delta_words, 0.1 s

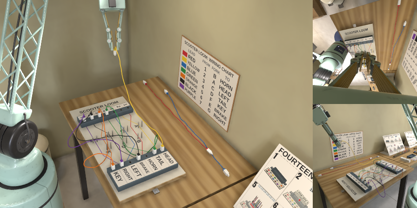R -172 686 1385, 8 89 -44, 99 0 17, 12. Camera 1029, 2 59 81, 100 -4 0

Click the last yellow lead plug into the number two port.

R right 2 down 3 away 1 close 12
